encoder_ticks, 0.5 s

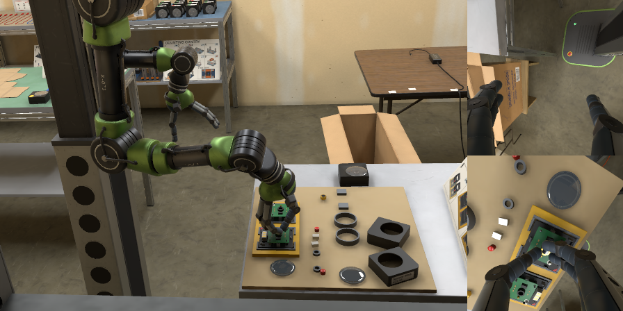R joints 15 -13 115 28 -74 132, 423 -265 990, 0 -1 -100, -85 -52 1, 4, tips 0 -14 144, 12 4 143, -12 12 146. L joints 0 -57 145 0 -108 0, 136 220 1031, 34 0 -94, -94 0 -34, 126, tips 0 75 145, 12 -74 147, -12 -74 147. Torso joints 811. Base. Camera 489 -1396 1762, -13 88 -45, 99 11 -6
2223,1898,3359,2371,1202,3552,4,0,-14,144,12,4,143,-12,12,146,2051,1402,3693,2048,818,2043,126,0,75,145,12,-74,147,-12,-74,147,811,0,0,2048

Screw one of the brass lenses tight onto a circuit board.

2255,2010,3251,2515,789,3005,0,0,-9,143,12,5,144,-12,9,145,2052,1401,3694,2048,819,2042,126,0,75,145,12,-74,147,-12,-74,147,811,0,0,2048
